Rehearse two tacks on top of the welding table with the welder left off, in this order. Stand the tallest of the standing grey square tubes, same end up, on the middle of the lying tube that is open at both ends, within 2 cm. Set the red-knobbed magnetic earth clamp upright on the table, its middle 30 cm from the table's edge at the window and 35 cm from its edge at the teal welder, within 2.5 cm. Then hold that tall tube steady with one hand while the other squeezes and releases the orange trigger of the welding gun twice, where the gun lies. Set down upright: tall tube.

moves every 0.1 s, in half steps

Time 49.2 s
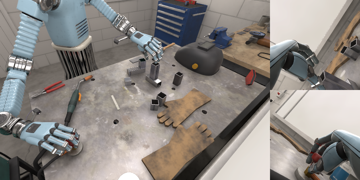C543 R448620305556581486579442481009t515573626i527594631m508604636r489589622l472593607e370587383 L529590407544590498447528580070t516454628i524368628m507368627r489366622l472364606e476576513

R462460501493504468500
R459456503491502469500
R457446504493502472500
R455442505
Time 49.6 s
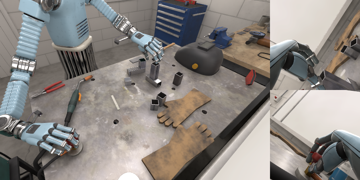C543 R448621305561578485576437481011t515574626i528597631m508606637r489591623l472593607e373588384 L530590407544590498447528580070t516454628i524368628m507368627r489366622l472364606e476576513

R489490510499500498500t501506499 L488490511
R489490510 L488490511
hold
R483488506t501505498i496488495m498480490 L498498501
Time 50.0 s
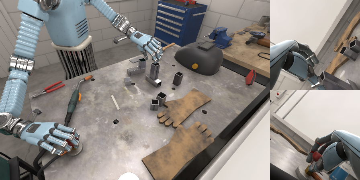C543 R448621305557581486578441481010t515577625i528597631m508608636r488592623l472593607e372588384 L529590407544590497448529580070t516454628i524368628m507368627r489366622l472364606e476576513

R484488508 L497494508
R486488507i496489495m499484494
R488488506500500496500t501502500i499496499m500492498r500499500 L496496506
R490488503503502505500t500499500i500501500m501501500r500501500l500501500
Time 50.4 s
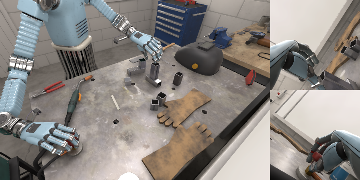C543 R448621305555583486580444480010t515577625i528598631m507608637r488592623l472593607e371587384 L529590408544590497447529580070t516454628i524368628m507368627r489366622l472364606e476576513

R494488501504502512500t500497502i500503500m500503500r500503500l500503500
R496490500503500514500t500495501i499504499m500504498r500505500l500505500
R501490497504500516500t500483501i497514497m499508496r500518499l500515501
R504490495505502518500t501491500i496515496m499504492r500518499l500515501
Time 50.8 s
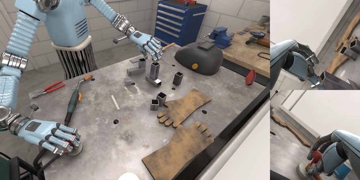C543 R447621305542590489587457478030t515566627i527610630m507616634r488605623l472604608e366584382 L528589408545589497447529580070t516454628i524368628m507368627r489366622l472364606e476577513

R508490494506502520500t500494501i496511496m499502492r501515498l501512500
R506494495506500521500t501504500i496503496m500496494r501505499l500507499
R509496495504500521500t501505500i498499497m500494496r500499500
R510498497503500519500t501504498i499497499m500494498r500497501e487462471
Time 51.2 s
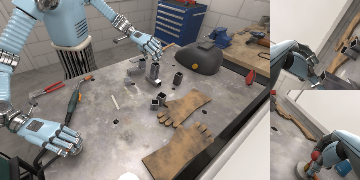C543 R448621304527596493593472476031t516566628i523616625m507612626r489613622l472614607e363577376 L528589408545589497447529580070t516454628i524368628m507368627r489366622l472364606e477577513

R506498499504500512500i500496500m500496500e492472479
R503496501502500504500t500502499i501495502m500499502
Rt500503499i502496502
hold
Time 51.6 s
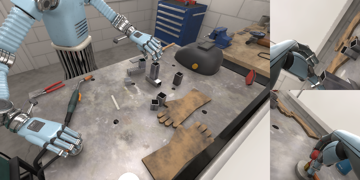C543 R448621304523597494594476476029t516565627i524611627m507610627r489611623l472614607e361573373 L528589408545589497447529580070t516454628i524368628m507368627r489366622l472364606e477577513

Rt500502500i501500501m500499500r500495500l500495500
Rt501509499i500497499m500497499
Rt501516497i499492498m500494498
Rt501520496i499489498m500494499
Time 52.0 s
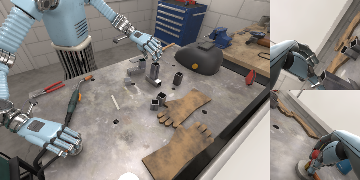C543 R447621304523597494594476476021t516570626i525607626m507607626r489607623l472609607e361573373 L528589408545589497447529580070t516454628i524368628m507368627r489366622l472364606e477577513

hold
Rt502519495i499488498m500491499r500496500l501496499
Rt502516495
hold
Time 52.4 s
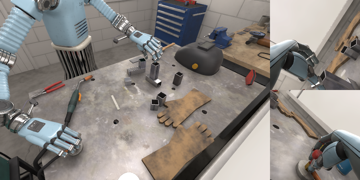C543 R448621304524597494594475476010t517577626i525603626m507604626r489603623l473606606e362574374 L528589408545589497447529580070t516454628i524368628m507368627r489366622l472364606e477577513

Rt501512495
Rt501513495i498487497m499489498r500496500l500496500
R502488499499500498500t501516492r500494500l500494500
R500482500497500495500
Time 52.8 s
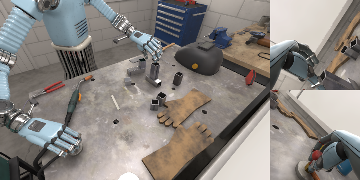C543 R448621304525597494594474476008t516577626i525601627m506602627r489598623l473601606e362574374 L529589408545589497447529580070t516454628i524368628m507368627r489366622l472364606e476577513

R496478502497500486500 L501498502
R490474503494500476500 L499498503
R484470504493500472500
R480468506493500472500t502516492r500499500l500499500
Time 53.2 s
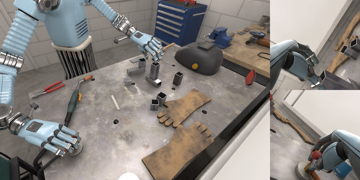C543 R448621304539592490589460478008t516578625i525603628m505603628r489597623l473600606e364580379 L529590408545590498447528580070t516454628i524368628m507368627r489366622l472364606e477577513

R478464505492500471500 L494496505
R474462506492500466500
R471460506493500463500 L492494506
R470458507492502462500 L492494506
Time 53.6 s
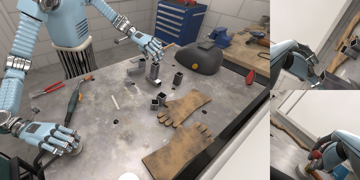C543 R447622305552584487582446480009t516580624i527606630m505606631r489596623l473599606e369586383 L530590408544590498447528580070t516454628i524368628m507368627r489366622l472364606e476577513

R470456507492502462500
R469454505492500462500t502513495
R471452504492500466500t502510497i496484494
Rt502507498i496485494m502486492
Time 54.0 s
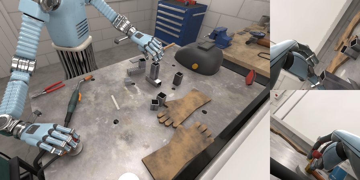C543 R447622305559579485577439481011t515581624i528609631m504609634r489596623l473599606e373589385 L530590408544590498447528580070t516454628i524368628m507368627r489366622l472364606e476577513

Rt502505499i496486494m502486492l500499500
Rt502502500i496487495m502487492r500499500
Rt501500501i496489495m502488492
R471456508493508472500
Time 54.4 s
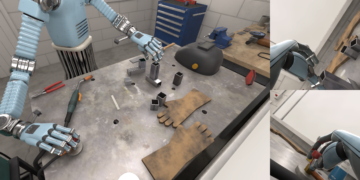C543 R447621305559579484576439480015t515579625i528610632m505610635r489595623l473598606e373589384 L530590408544590498447528580070t516454628i524368628m507368627r489366622l472364606e476577513

R468460512492518471500t501502500i496488495m502487492
R466464513493522472500
R465464515492520471500
R464464514489516470500
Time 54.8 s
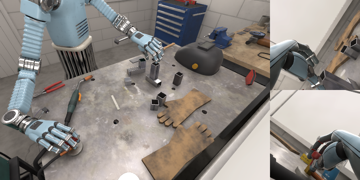C543 R447621305561575474569434472017t513579625i529610632m506615637r489596623l473598606e373594393 L530590408544590498447528580070t516454628i524368628m507368627r489366622l472364606e476576513

R464466514489512470500t503504499i496487495m501482490
R464466514491508473500
R465464511493506477500t504505498i495486494m500479489
R465464511
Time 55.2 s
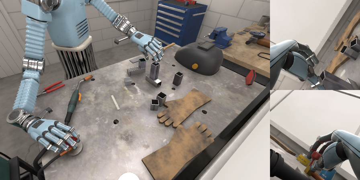C543 R447621306563572470566430471018t513579625i529610632m506617637r489596623l473598606e375596397 L530590407544590498447528580070t516454628i524368628m507368627r489366622l472364606e476576513

Rt504507498i495485494
hold
R471468506499498489500
R482474500504496500500t504508497i494484493
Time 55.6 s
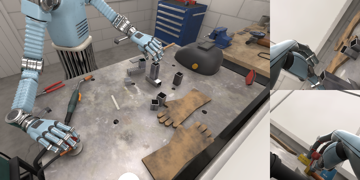C543 R447621305561574472568433471017t513579626i529609632m505616636r489595623l473598606e374595396 L529590408544590497447528580070t516454628i524368628m507368627r489366622l472364606e476576513

R491480496507494510500e471476474
R498488492508492516500t504509497m501479490
R500492491510492520500
R502494490509494522500t504511496i496485495m501481492
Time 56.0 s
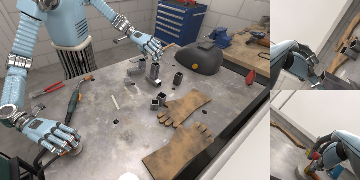C543 R448620305547587483582450471015t514577626i527606629m506610632r489594623l473598606e367588387 L528589408545589497448529580070t516454628i524368628m507368627r489366622l472364606e476576513

R503498492506498517500t503510496i496487496m500483493
R499498494504500507500t502507497i497490497m500487494 L498498501
R498490496500502496500
R494480496496502484500
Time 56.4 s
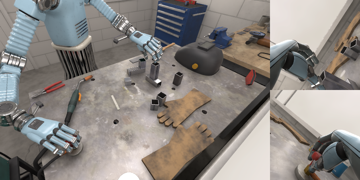C543 R448620305542590485585456471013t514576626i527604628m507606630r489595623l473598606e363583384 L528589408545589497447529580070t516454628i524368628m507368627r489366622l472364606e476577513

R492472497494502479500
R488462499493502477500
R488456499493502477500t502508498i498493498m500490496
R488454499491502478500t502505499i498495498m500491495 L496496506
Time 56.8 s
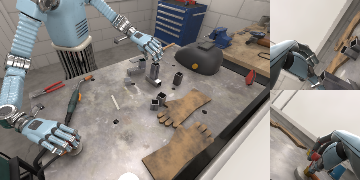C543 R448620305549585484581448472015t514574627i527604630m507606633r489595623l473598606e366587387 L529590408544590498447529580070t516454628i524368628m507368627r489366622l472364606e476577513

R488452499
hold
hold
R481436503494502479500
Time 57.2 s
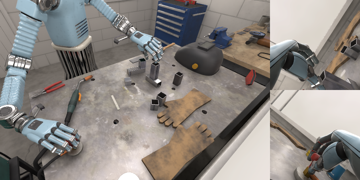C543 R449620305550585483580447472016t514573627i527604630m507607634r489595623l473598606e367588387 L529590408544590498447528580070t516454628i524368628m507368627r489366622l472364606e476577513

R477420503491502473500
R493492508499500498500
R492496511499500503500
L495498507
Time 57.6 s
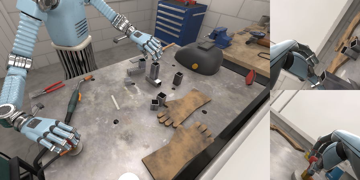C543 R449618305552584482579445473023t515570628i527608629m507612632r489596623l473598606e368588387 L528589408545589497447529580070t516454628i524368628m507368627r489366622l472364606e476576513

R491502509501500497500t502511497i498490497m499485495 L501500502
R492500511 L501496506
R497496504t502512497i498489497
R497496504
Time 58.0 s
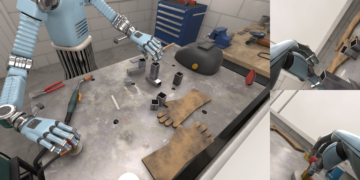C543 R449617305552584482579445473023t515570628i526608629m507611632r489596623l473598606e368588387 L529589408545589497447529580070t516454628i524368628m507368627r489366622l472364606e476577513

Rt502514496i498489497m499485495
hold
Rt501516495i498488497
R499498503
hold
Rt502517494i497487496m500484494
hold
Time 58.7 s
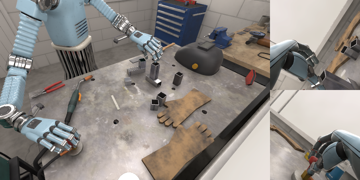C543 R449618305552584483579445473023t515570628i526607629m507611632r489596623l473598606e368588387 L529589408545589497447529580070t516454628i524368628m507368627r489366622l472364606e476577513

R500498500500500500500
Rt502519494
hold
Rt502520493i498486496
R498498501t501515495i498489497m499488496
Rt500505499i499496500m500496499
Rt500499500i500501500m500501500r500501500l500501500
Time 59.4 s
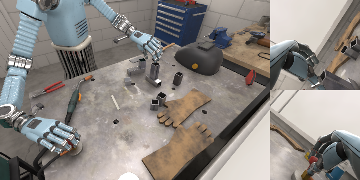C543 R449617305552584483579446473023t515569628i526607629m507611631r489595623l473598606e368588387 L529589409545589497447529580070t516454628i524368628m507368627r489366622l472364606e476577513

Rt500497499i500503500m500503500r500504500l500504500
Rt500496498i500505499m500505499r500505500l500506500
Rt501489499i500516498m500514497r500528499l500524501
R499500503t502487500i499514499m500511497r500528499l499522501
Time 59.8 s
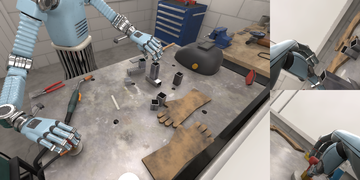C543 R449617305552584483579445473031t515566627i526612629m507616631r489600623l472603606e368588387 L529589409545589497447529580070t516454628i524368628m507368627r489366622l472364606e476577513

Rt501491501i499508499m499505497r500518499l501516500
Rt500499501l500506499
Rt500498499i499499500m500498499r500499500
Rt500502498l500502499
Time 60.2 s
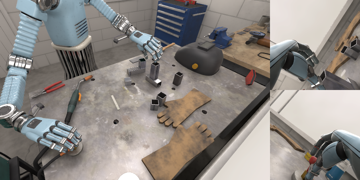C543 R449617305552584483579445473052t516555629i525623627m506623628r489624622l472625607e368588387 L529589408545589497447529580070t516454628i524368628m507368627r489366622l472364606e476577513

Ri500499500
hold
hold
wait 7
R497502504502506504500
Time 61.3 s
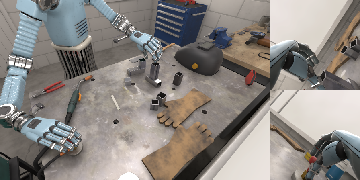C543 R449617305552584483579445473050t516556628i525622627m507623627r489624622l472626606e368588387 L529589408545589497447529580070t516454628i524368628m507368627r489366622l472364606e476577513

R495504507504514507500
R496502506506518508500
R501500502507522510500
R502500499509524513500
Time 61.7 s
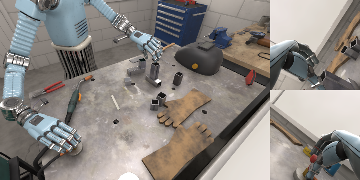C543 R448618305544588480578452459050t516556628i525622627m507623627r489624622l473626606e361587390 L529589409545589497447529580070t516454628i524368628m507368627r489366622l472364606e476577513

R502500499508524512500
R502500499505520511500
R504498503504512507500e469448466
R505498506505508504500
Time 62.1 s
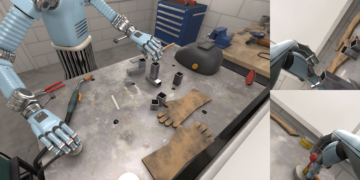C543 R448619305534592479574461446050t516556628i525622627m507623627r489624622l473626606e352575384 L529589408545589497447529580070t516454628i524368628m507368627r489366622l472364606e476577513

R506498504505512504500e506516512
R506498499505518509500e533558542
R503500496506524512500
R501502497506524512500
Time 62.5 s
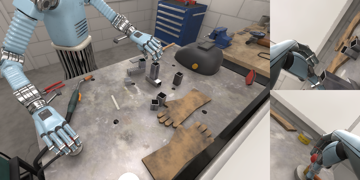C543 R449619305525595480569468435050t516556628i525622627m507623627r489624622l473626606e359586391 L529589408545589497447529580070t516454628i524368628m507368627r489366622l472364606e476577513

R501502497506522512500
R501504497505518511500
R502506499504514507500
hold
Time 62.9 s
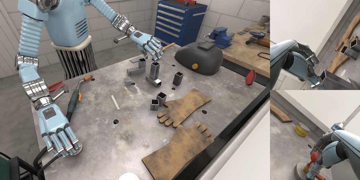C543 R449620305516597481561475425050t516556628i525622627m507623627r489624622l473626606e369594397 L529589408545589497447529580070t516454628i524368628m507368627r489366622l472364606e476577513

hold
R500498500500500500500
R500500500
Rt500505500i500495500m500495500r500495500l500495500
R498500501
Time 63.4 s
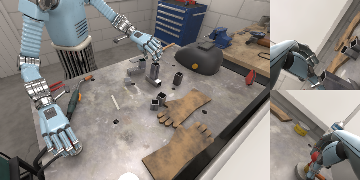C543 R449620305515597481561476424045t516558628i525620627m507620627r489621622l473623606e369594397 L529589408545589497447529580070t516454628i524368628m507368627r489366622l472364606e476577513

R497498499i500495500m500495500r500495500l500495500
Rt500504499i500495500m500495500r500495500l500495500
Ri500495500m500495500r500495500l500495500
Rt500499500i500495500m500495500r500495500l500495500
